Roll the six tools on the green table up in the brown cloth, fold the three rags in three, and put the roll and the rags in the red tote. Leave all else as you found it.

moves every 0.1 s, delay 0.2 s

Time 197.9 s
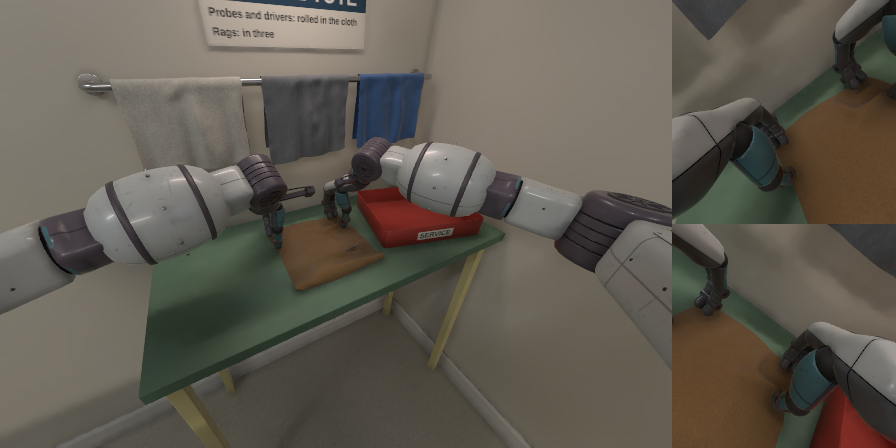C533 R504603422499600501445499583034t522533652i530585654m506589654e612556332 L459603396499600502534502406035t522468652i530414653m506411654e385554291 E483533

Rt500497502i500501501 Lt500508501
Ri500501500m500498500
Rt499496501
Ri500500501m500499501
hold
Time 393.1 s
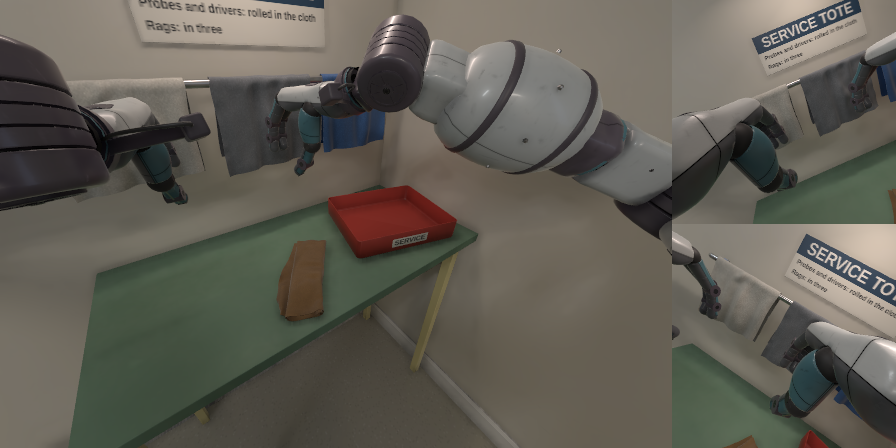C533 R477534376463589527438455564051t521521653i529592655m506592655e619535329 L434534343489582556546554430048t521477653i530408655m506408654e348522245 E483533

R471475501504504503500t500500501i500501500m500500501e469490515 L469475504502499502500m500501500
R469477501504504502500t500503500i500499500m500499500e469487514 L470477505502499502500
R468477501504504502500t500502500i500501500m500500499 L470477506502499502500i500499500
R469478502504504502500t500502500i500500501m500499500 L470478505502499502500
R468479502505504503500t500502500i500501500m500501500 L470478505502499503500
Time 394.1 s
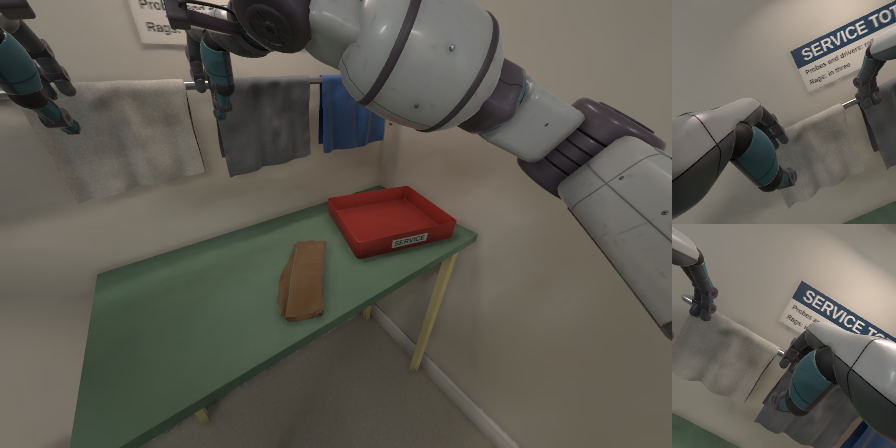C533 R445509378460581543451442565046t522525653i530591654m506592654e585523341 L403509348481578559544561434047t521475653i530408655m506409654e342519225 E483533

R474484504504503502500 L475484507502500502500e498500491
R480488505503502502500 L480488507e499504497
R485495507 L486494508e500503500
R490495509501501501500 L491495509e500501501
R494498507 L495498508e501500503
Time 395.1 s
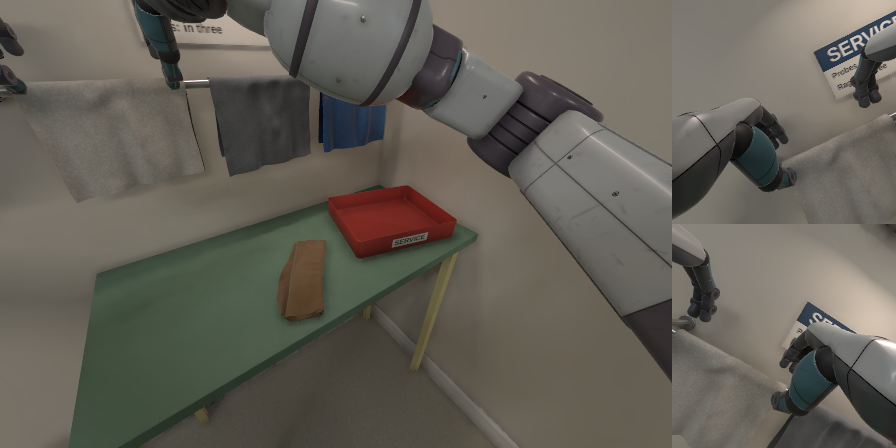C533 R429499383460577550457436564046t522525653i530591654m506592654e569519343 L388499355478576561543564436046t521475653i530408655m506409654e341519223 E483533

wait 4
R500500499
hold
hold
hold
R499501501 L500501501
R499502501 L499502502
R498504502 L499504503
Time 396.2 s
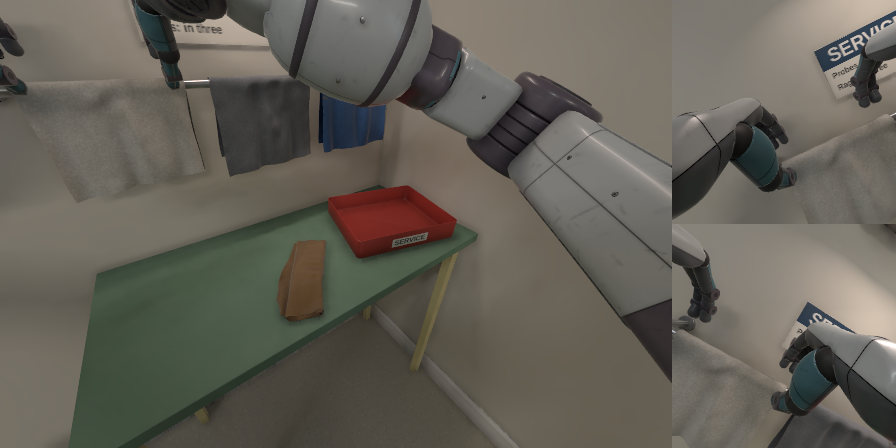C533 R429499383460576550457436564046t522525653i530591654m506592654e569519343 L388499355478576561543564436046t521475653i530408655m506409654e341519223 E483533

R497505503 L498505504
R496507505e500500500 L498507506
R496508505e500500500 L498508507
R496508505e498505501 L498508506
R496509505t500501500i500499500m500499500e497506501 L497508506t500498500i500503500m500502500
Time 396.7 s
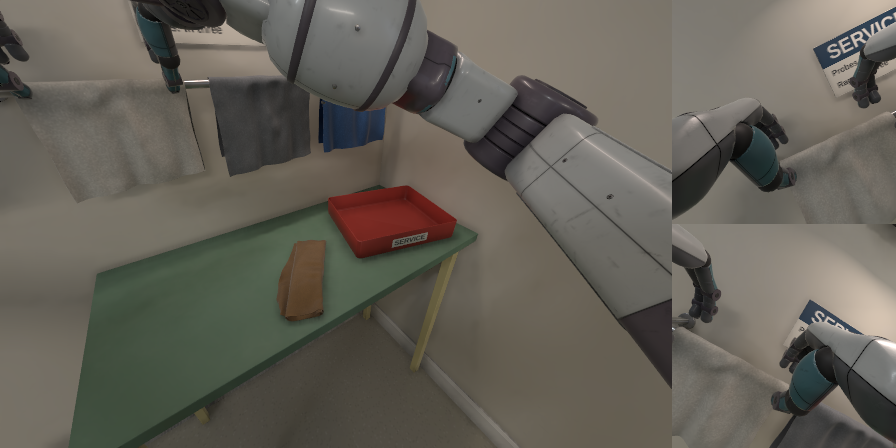C533 R427501385460576550457436564046t522525653i530591654m506592654e568520344 L387502357478576561543564436046t521475653i530408655m506409654e341520224 E483533

R496508505t500505500i500496500m500496500 L497507506t500495500i500506500m500505500
R496506504i500496500m500496500 L497507506t500495500i500506500
R496506503t500504500i500495500m500496500 L499507504t500495500i500506500m500505500
R497504503t500504500i500496500m500496500 L499505504t500496500i500506500m500505500
R499503502i500496500m500496500 Lt500496500i500506500m500505500
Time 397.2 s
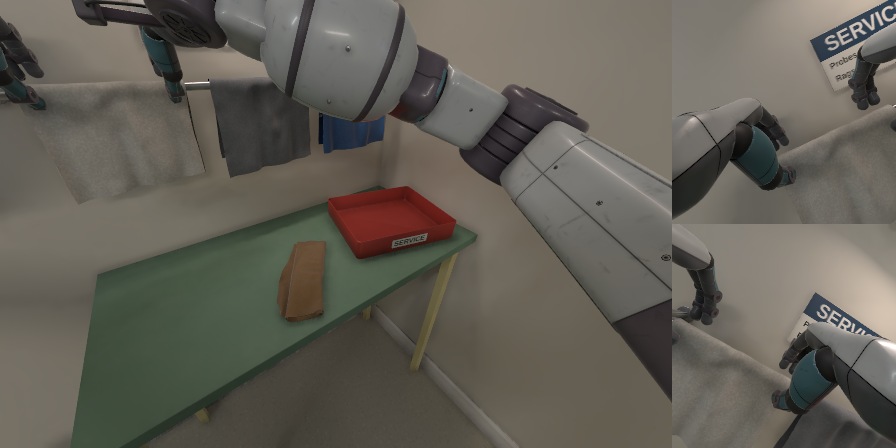C533 R425506387460577550457436564039t522528653i530588654m506588654e567522344 L386506360478576561543564436038t522471653i530414655m506413654e341522225 E483533

R500502501t499504500i500496500m500496500 Lt500496500i500506500m500505500
Rt499504500i500496500m500496500 Lt500495500i500506500m500505500
R500500500t500504500i500496500m500496500 Lt500495500i500506500m500505500
Rt500504500i500495500m500496500 L499500500t500495500i500507500m500505500
Rt500504500i500495500m500496500 Lt499495500i500507500m500505500
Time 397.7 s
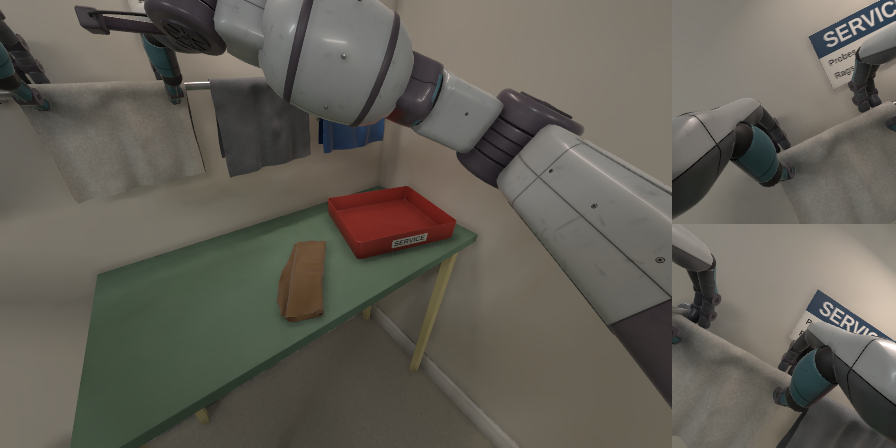C533 R425507388460577550457436564026t521534653i530581654m506582654e566523344 L386507361478576561543564436021t522464653i530424655m506421654e341523225 E483533

Rt500504500i500495500m500495500 Lt499495500i500506499m500505500
Rt500504500i500494500m500495500 Lt500498499i500503498m500505500
Rt500504500i500493499m500494499 Lt500498499i500503498m500506499
Rt500504500i500498499m500493499 Lm500504499
Rt500505500m500498499 Lt500492499i500506499m500503499
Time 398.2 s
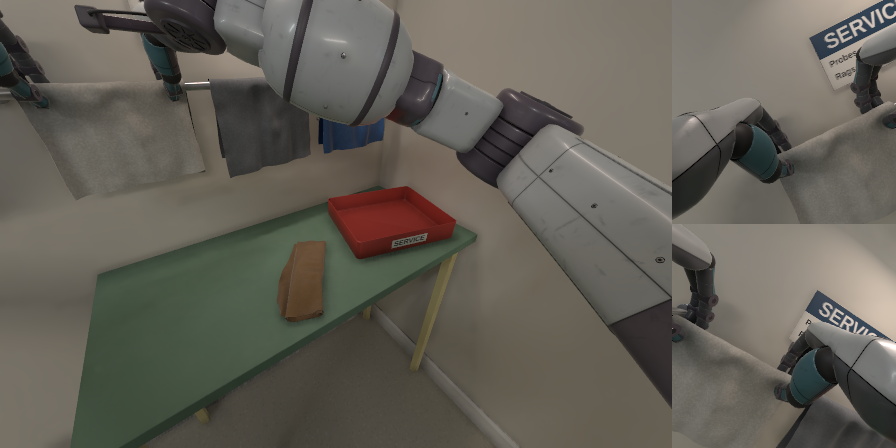C533 R425507388460576551458436564017t522540653i530577656m506578655e566523344 L385507361478576561543564436016t522463654i530426655m506426656e341523225 E483533

Rt500501500i500496499m500497499 Lt500489498i500508498m500504498
Rt500505498i500493498m500496498 Li500509498
Rt501508497i500490498m500494498 Lt500489497
hold
hold
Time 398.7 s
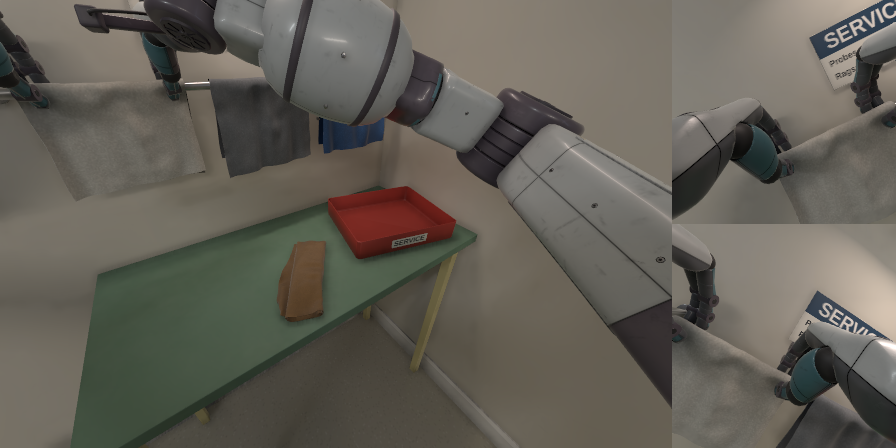C533 R425507388460576551458435564016t521541654i530577655m505578656e566523344 L385507361478576561543564436016t522462654i530426656m506426656e341523225 E483533

hold
Rm501494498
R500501500 L500502500
L501501500
R501500499 L501500499
hold
R502499498 L501499498
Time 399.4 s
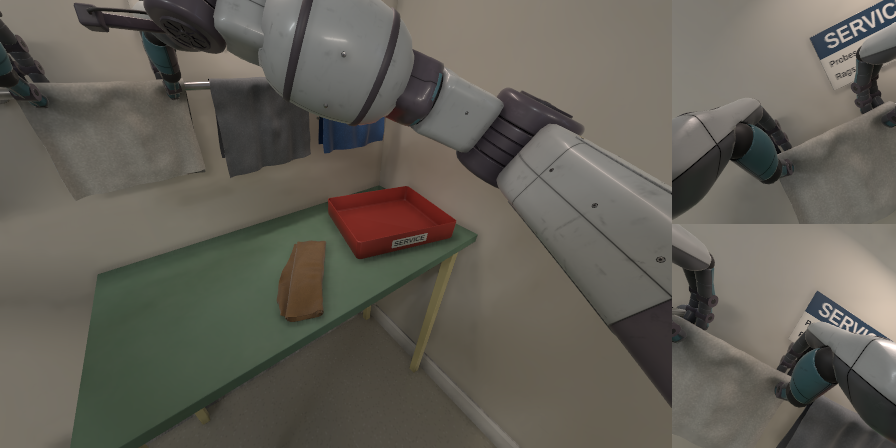C533 R425506388460576551458436564015t522541653i530576656m506577656e566523344 L386507361478576561543564436015t521462654i530426656m506426656e341522225 E483533

R502498497 L501498497
R502498497 L501497497
R502498497 L501498498
R501500498 L501499499
R500501500 L500501500
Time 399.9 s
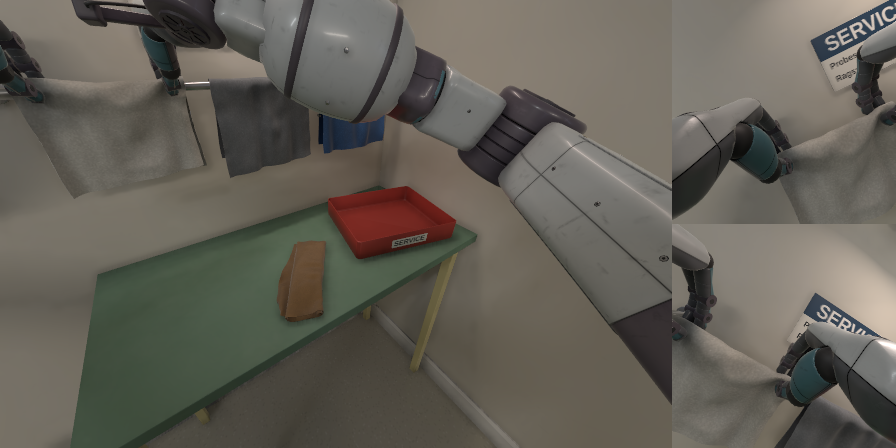C533 R426505387460576551458435563007t522546652i530572655m506574655e567523345 L386505360478576562543564436006t521456652i530432655m506428655e341522225 E483533

R500501500 L500500500
R501500499 L500499499
R501499498 L500499499
R501498498 L500499498
R501498498 L500498498
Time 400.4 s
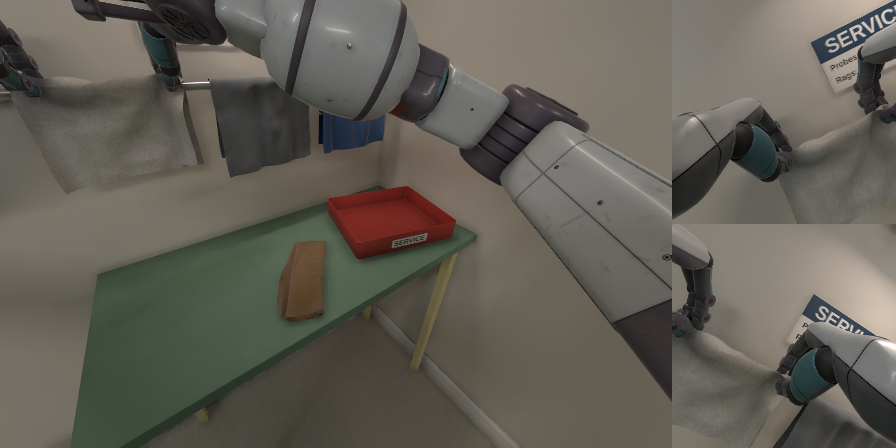C533 R426504386460576551458436564003t522547652i530569654m506572654e567522344 L386505359478576561543564436002t522454652i530433654m506430654e341522224 E483533

R501498499 L501498498
R501497499 L501498498
R501497499 L501498499
R501498498t500502500 L500497498
R501498498
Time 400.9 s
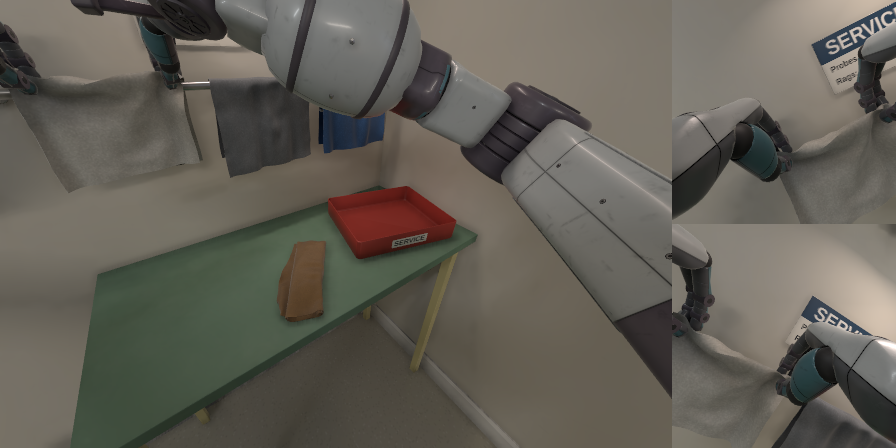C533 R427503386460577550457436564003t522547652i530569654m506572654e568521344 L387504358478576561543564436001t521454652i530434654m506430654e341521224 E483533

R501498499 L500498498
R501498499t500503499
Ri500497499m500499499 L501499499
hold
Rm500499500
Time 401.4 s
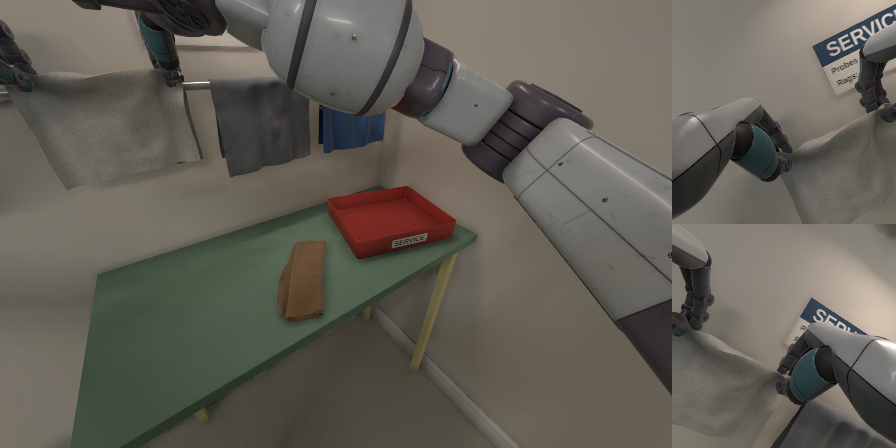C533 R427502385460576550457436564002t522548652i530569654m506571654e568521344 L387503357478576561543564436001t521454652i530434654m506430654e341521224 E483533

hold
hold
hold
hold
hold
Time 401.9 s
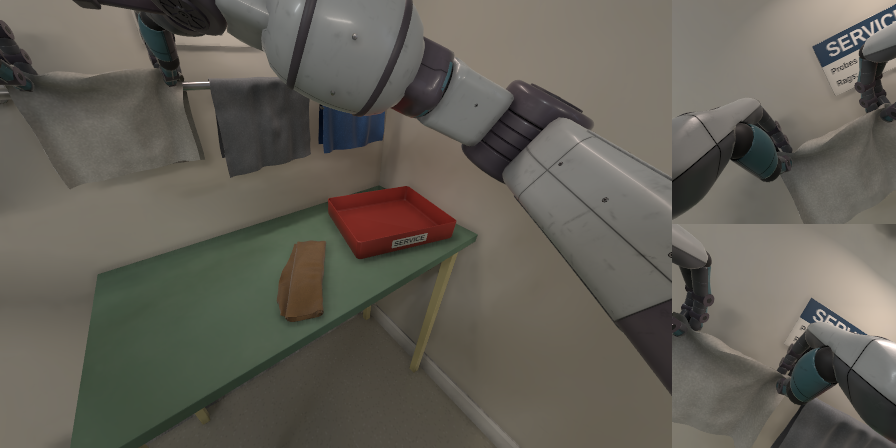C533 R427502385460577550457436564002t522548652i530569654m506571654e568521344 L387503357478576561543564436001t521454652i530434654m506430654e341521224 E483533

hold
hold
hold
hold
hold
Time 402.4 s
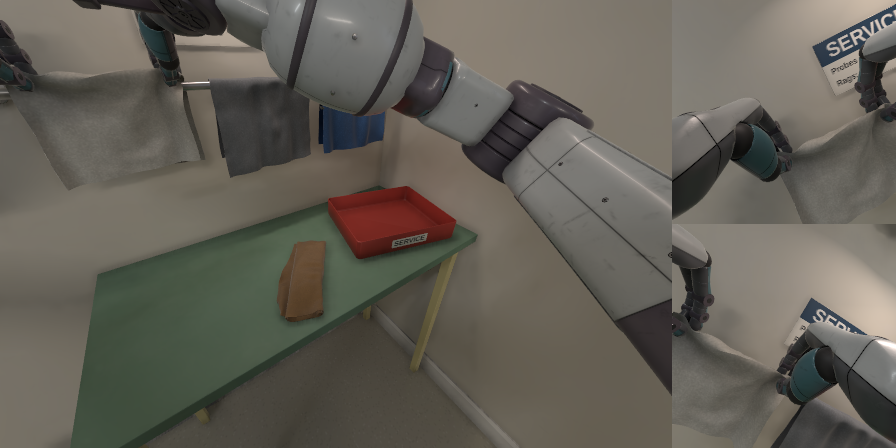C533 R427502385460576550457436564002t522548652i530569654m506571654e568521344 L387503357478576561543564436001t521454652i530434654m506430654e341521224 E483533

hold
hold
hold
R501501499
R502502498 L502501499
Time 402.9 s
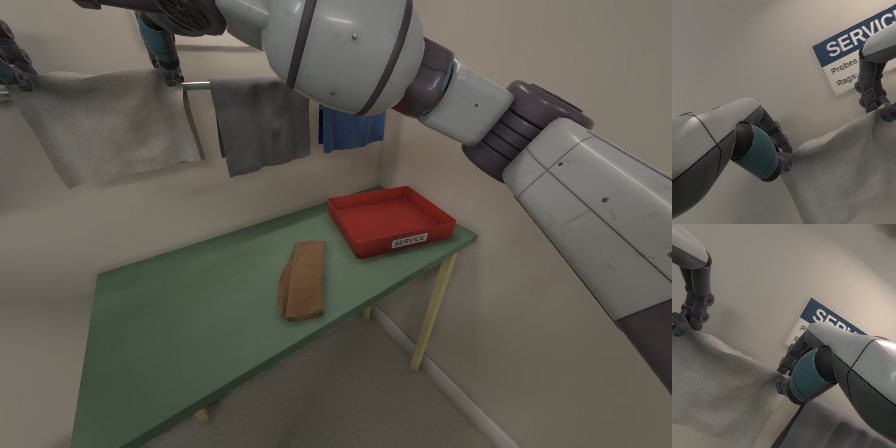C533 R427502385460577550457436564002t522548652i530569654m506571654e568521344 L387503357478576561543564436001t521454652i530434654m506430654e341521224 E483533

R503503496 L503503497
R503504495 L505505495501500501500
R504505493501500501500e506502500 L506506493
R505506492e508502500 L506506493e499501497
R505508493 L506507494e499498495
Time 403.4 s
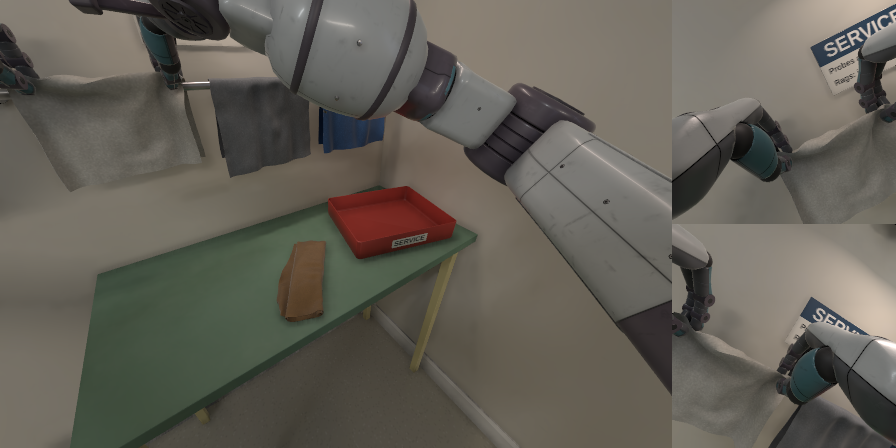C533 R428503382459576551458435563002t522548652i530569654m506571654e570521344 L389504355477575562542565437001t521454652i530434654m506430654e341522223 E483533

R503507494 L505506496501500500500
R501511497501500500500 L503511498
R500511500 L501511500
R499513501 L499512501500500501500
R499512502 L499512502
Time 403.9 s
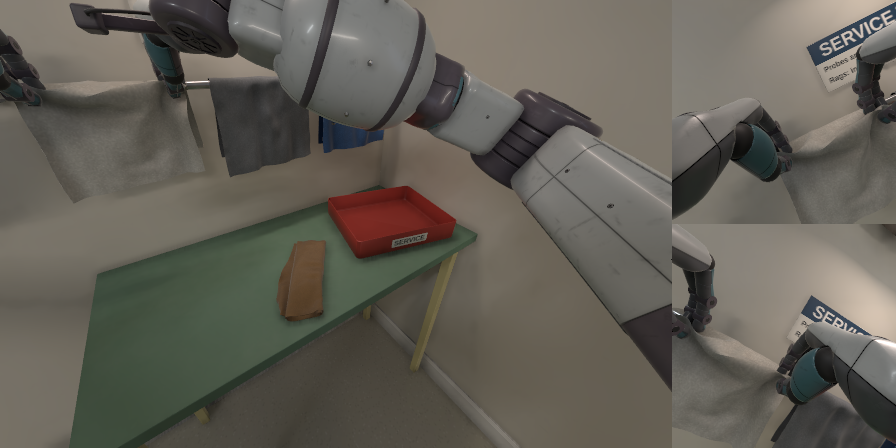C533 R430508380459575552458434562002t522548652i530569654m506571654e572525344 L391508353477575563542566437001t521454652i530434654m506430654e340523221 E483533

R499511502 L499511502501500501500
R499510502 L499510501
R499508501501500501500 L499509501
R499505501 L498506502
R499503501 L499504502
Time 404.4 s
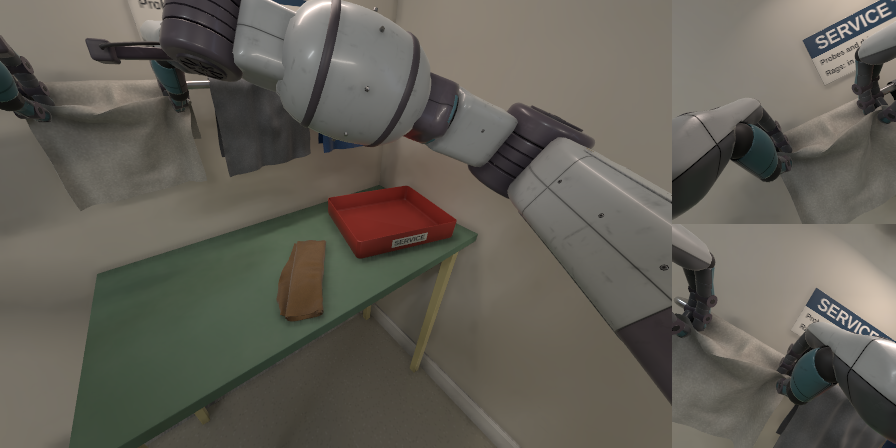C533 R429513381459574552459433562002t522548652i530569654m506571654e572529345 L390514354476574563541567438000t521454652i530434654m506432653e340526221 E483533

hold
hold
hold
hold
R500501501
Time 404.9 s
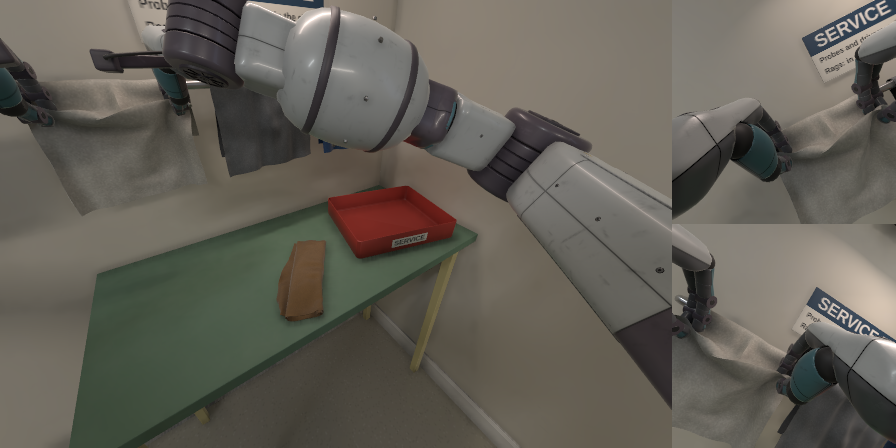C533 R429514381458574553459433562001t522548652i530569654m506570654e572529345 L390514354476573563541567438000t521454652i530434654m506433653e340526221 E483533

hold
hold
hold
hold
hold
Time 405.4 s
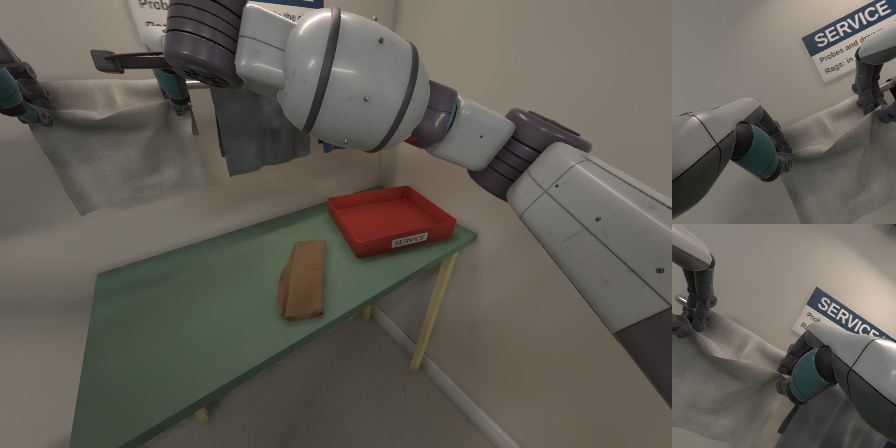C533 R429514381458574553459433562001t522548652i530569654m506570654e572529345 L390514354476573563541567438000t521454652i530434654m506433653e340526221 E483533

hold
hold
hold
hold
hold
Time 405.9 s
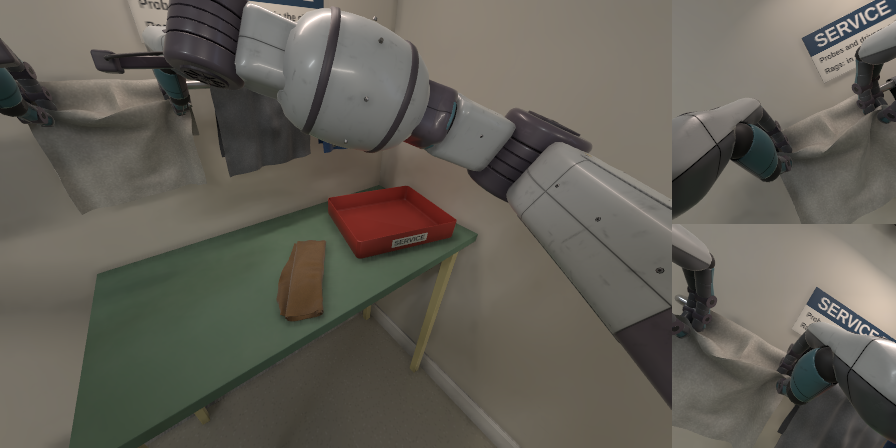C533 R429514381458574553459433562001t522548652i530569654m506570654e572529345 L390514354476573563541567438000t521454652i530434654m506433653e340526221 E483533

hold
hold
hold
hold
hold
